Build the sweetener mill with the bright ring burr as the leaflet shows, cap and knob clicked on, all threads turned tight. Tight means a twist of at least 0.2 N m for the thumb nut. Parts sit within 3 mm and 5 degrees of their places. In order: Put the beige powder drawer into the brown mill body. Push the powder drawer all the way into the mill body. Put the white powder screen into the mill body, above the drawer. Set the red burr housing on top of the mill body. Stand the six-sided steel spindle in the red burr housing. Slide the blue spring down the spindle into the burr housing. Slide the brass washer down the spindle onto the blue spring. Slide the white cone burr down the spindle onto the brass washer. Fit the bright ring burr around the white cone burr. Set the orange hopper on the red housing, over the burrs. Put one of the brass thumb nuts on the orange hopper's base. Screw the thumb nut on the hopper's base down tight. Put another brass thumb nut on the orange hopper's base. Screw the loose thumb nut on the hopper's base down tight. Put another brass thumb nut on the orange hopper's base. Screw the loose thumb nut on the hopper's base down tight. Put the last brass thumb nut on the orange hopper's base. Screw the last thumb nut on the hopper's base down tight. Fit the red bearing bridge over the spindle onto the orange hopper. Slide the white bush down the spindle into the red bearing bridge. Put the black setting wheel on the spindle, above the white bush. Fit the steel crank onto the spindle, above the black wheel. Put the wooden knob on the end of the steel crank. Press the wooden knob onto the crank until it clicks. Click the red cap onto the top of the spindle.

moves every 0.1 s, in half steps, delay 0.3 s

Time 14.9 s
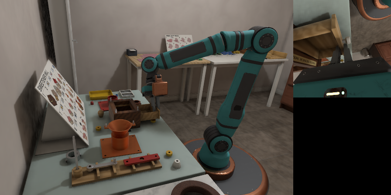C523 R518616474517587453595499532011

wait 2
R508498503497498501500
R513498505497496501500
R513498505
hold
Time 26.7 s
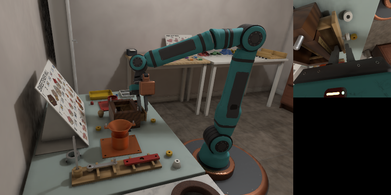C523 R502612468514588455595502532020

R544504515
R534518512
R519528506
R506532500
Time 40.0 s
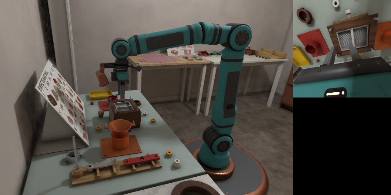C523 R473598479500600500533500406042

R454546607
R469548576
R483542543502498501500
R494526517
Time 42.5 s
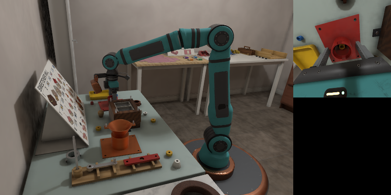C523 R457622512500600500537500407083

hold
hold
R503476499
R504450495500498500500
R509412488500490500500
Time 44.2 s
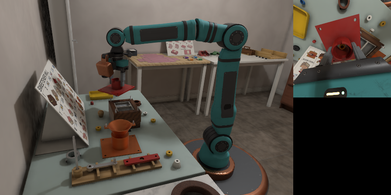C523 R468588489500600501591500458058

R539506423498426500500
R528520446498448500500
R516528466500468500500
R508520486
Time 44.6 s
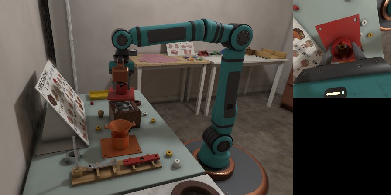C523 R475588473500600501599500513058

R504508495
hold
hold
hold
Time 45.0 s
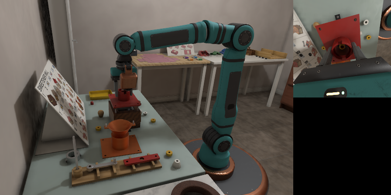C523 R478593467500600501595500532058

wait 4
R502498501
R502502501500498500500
R501506503
R501508503
R502508501
R502510501
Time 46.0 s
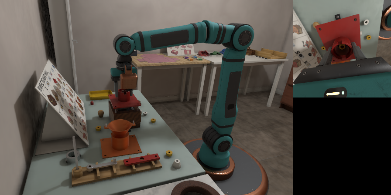C523 R478593467500600500595500532058

R503510499
R502510501
R502508501
R502508501
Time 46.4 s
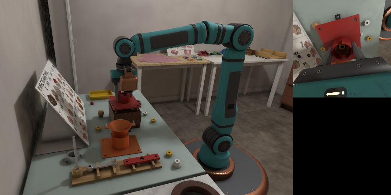C523 R478596467500600500595500532058

R503508499
R503508499
R502506501
hold
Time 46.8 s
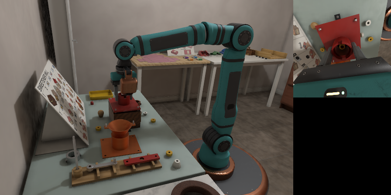C523 R478598467500600500595500532058

R502494501
hold
hold
hold
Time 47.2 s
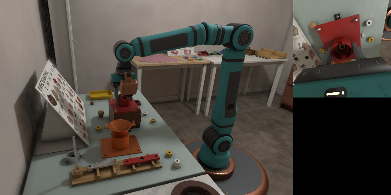C523 R478600467500600500595500532058

hold
hold
R502498501500500500516
hold
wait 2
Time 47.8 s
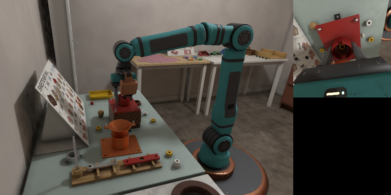C523 R478600467500600500595500532072

R503496499
R503480499
R503460499
R501442496
R499434489
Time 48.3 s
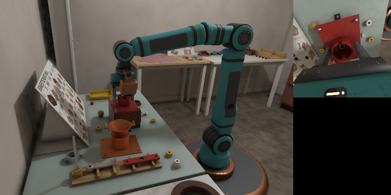C523 R478600467500600500595500532074

R493444466
R485460440500500500488
R475478407
R467486385500500500485
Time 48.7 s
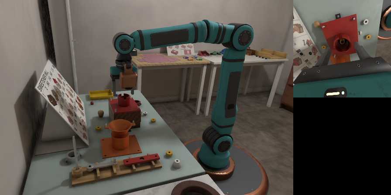C523 R478590466500600500595500532074

R466488370
R463490367497500501488
R464490365
R463490367
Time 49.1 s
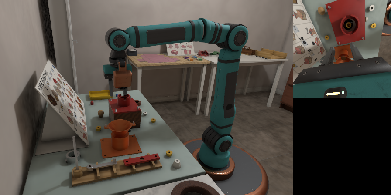C523 R473586449500600501595500532048

R463490365
R463490365
R463490365
R463490367
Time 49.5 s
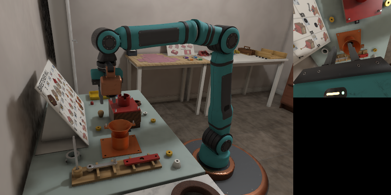C523 R466584425500600500595500532036

R463490367
R463492367
R467494375
R468496388
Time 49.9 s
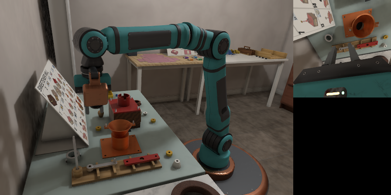C523 R459583401500600500595500532036

R477504418
R486514449
R494514479
hold
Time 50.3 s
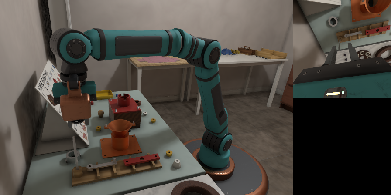C523 R452582379500600500595500532036

hold
hold
hold
hold
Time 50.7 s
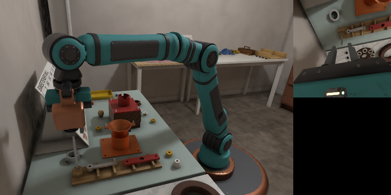C523 R451585374500600500595500532036

R501496504
hold
R501496504
hold
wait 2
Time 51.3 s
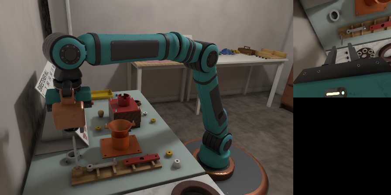C523 R451584374500600500595500532036

R501498503
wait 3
R499512502
R499530502
R499550502503502499500
R499560502
R501554503
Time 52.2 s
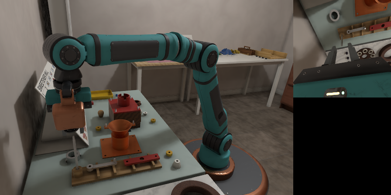C523 R451586374500600500595500532036

R501542503
R501522503
hold
hold
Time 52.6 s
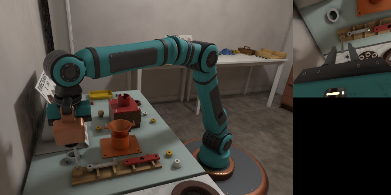C523 R451596374500600501595499531036

hold
R501498503500500500464
hold
hold
hold
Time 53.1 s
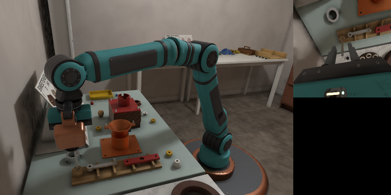C523 R451598374500600501595500531036

hold
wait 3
R502480501
R502462501
R502446501
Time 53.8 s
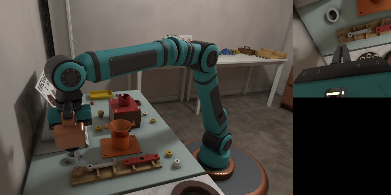C523 R451598374500600501595500531006

R503442505
R507446517498502499500
R511450535498506499500
R521450566500512500500
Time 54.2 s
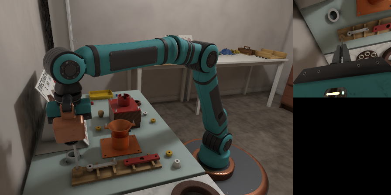C523 R451592374500600501595500531006

R527446593500516500500
R534440612500520500500
R536436621500522500500
R537436626500522500500
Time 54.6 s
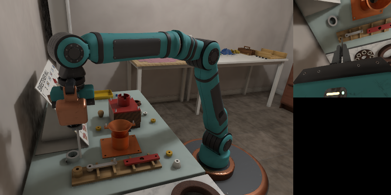C523 R453584382500600501596499527006

R537440625502522500500
R537448621502522500500
R537456620502522500500
R539466624500522500500
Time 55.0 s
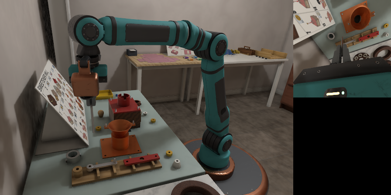C523 R459573403500600500599500514006

R541470630500524500500
R541472635500524500500
R542474635502524500500
R542474636502526500500
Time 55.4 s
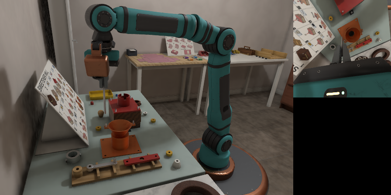C523 R466566425500600500600500500006

R540476633502526500500
R538484620500522500500
R532496602500518502500
R523512569502512502500
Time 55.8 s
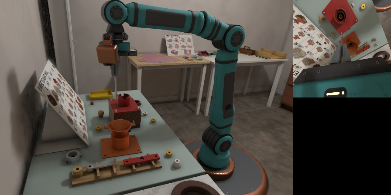C523 R473562449500600500599500485006

R514522540
R506520515502502499500
R502510506
hold
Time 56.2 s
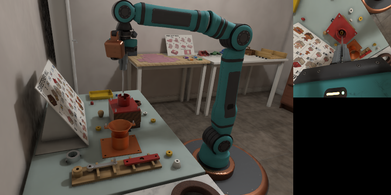C523 R478562466500600500597500474006

hold
hold
hold
hold
R504498499
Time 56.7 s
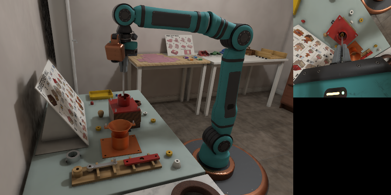C523 R478564467500600500597500474006

hold
hold
R504496499
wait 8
R501514502
R501532502
R501546502
R502546501
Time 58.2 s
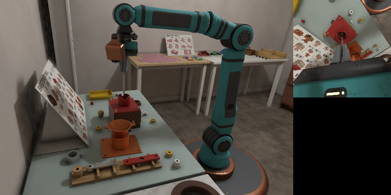C523 R478564467500600500597500474006

R502530501
hold
R502500499
hold
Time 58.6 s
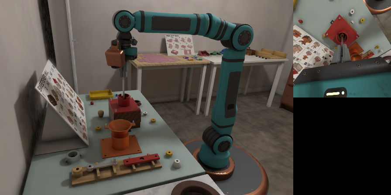C523 R478572467500600500597500474006

hold
R502500499
R502506501
R502510501
R502512501
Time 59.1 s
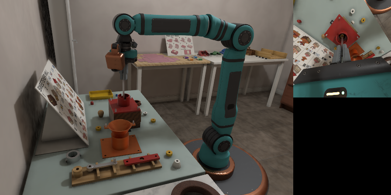C523 R478573467500600500597500474006

R502510499
R502510499
R502510499
R502512499
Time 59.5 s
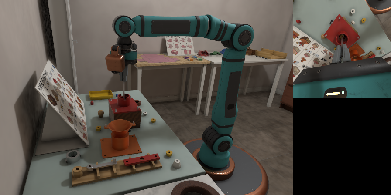C523 R478575467500600500597500474006

R502512499
R502512499
hold
R502498499
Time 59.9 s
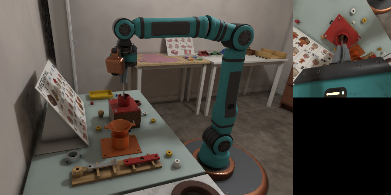C523 R478577467500600501597500474006

hold
hold
hold
hold
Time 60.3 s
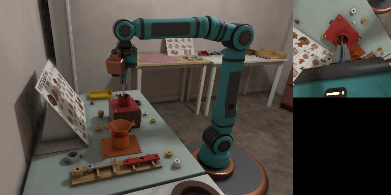C523 R478578467500600501597500474006

hold
R502498499500500500521
hold
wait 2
R504496501
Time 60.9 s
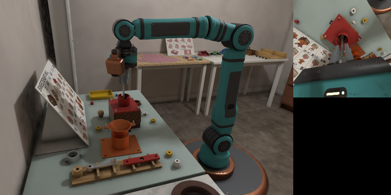C523 R478578467500600501597500474026

R504480501
R502460501
R502434501
R501418504
R500426516496504501500
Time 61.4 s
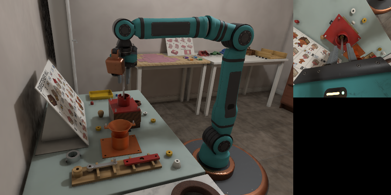C523 R478577467500600501597500474027

R497446534493508504500
R493484556489512505500
R492516571485514506497
R487546586481518506500
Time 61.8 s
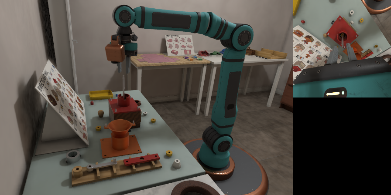C523 R478564469500600499596500473027

R487564599479522507500
R484574606478524510500
R483576611479524511500
R483576611480524514500
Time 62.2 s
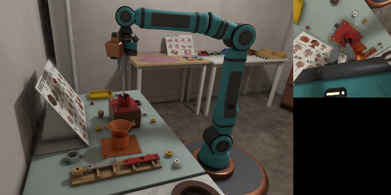C523 R475569484495599488592500462024

R484578611480524514500
R484578612481522515500
R482576611480522514500
R482576612481524515500
